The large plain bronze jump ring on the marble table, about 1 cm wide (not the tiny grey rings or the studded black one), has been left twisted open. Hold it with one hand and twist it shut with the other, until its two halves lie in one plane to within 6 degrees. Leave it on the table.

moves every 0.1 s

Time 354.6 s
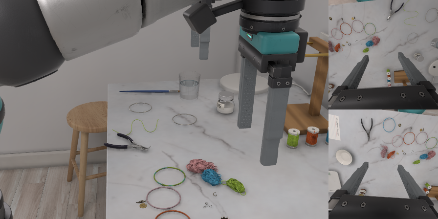C526 R525566360500600500488500599080e466521330 L515564455500600500488500599080e458517487

R500500500500500500460 L500500500500500500460
R499503502503504500460 L500503498499496498460
R497506504507511500460 L501508494497490496460
R495509506510515500460 L502512492495485495460
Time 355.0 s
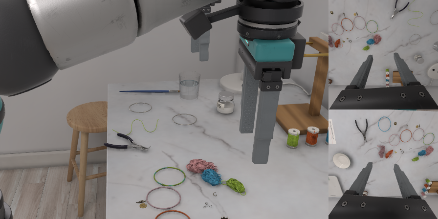C526 R524568361501600507499493600054e465523328 L516566453504600497478503597052e457517489

R495510507511517501460 L502514491494483494465
R495511508512519502460 L502515491493482494500
R495512509513520503500 L502516490492481494500
R494513509515522505500 L502517488490478493500
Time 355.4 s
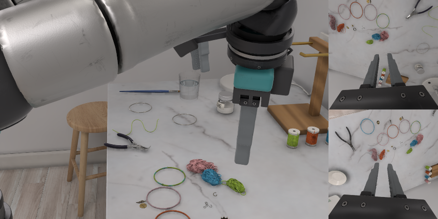C526 R522573364502597525528476593018e462527321 L517573449516598489453517586022e454520495

R493515510516523506500 L502519487489476493500
R492516512518525508500 L503520486487475493500
R492517512520527511500 L504522485484473494500e491508515
R492518513521527514500 L504525485482472494500
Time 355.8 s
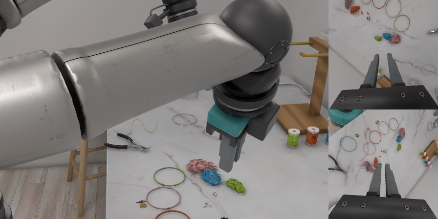C526 R519580370505587550564459565009e456535313 L518583443532592478427539556022e451523502

R491519514522527517500 L504525484480471495500
R491520514523527519500 L503526482477471496500
R491520514523526522500e485517487 L503526482475471496500
R491519514523523524500e489514491 L504526482474473497500
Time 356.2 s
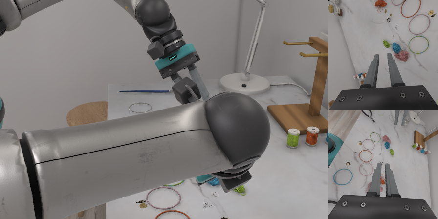C526 R515587375506569572590465525009e449543306 L519593436547582466416553512022e449530507

R491519514523521525500 L504526482473475499500
R492519513522518525500 L504525483473476500500
R491518513522515526500 L503523483473478500500
R492517512521513525500 L504522485473481501500
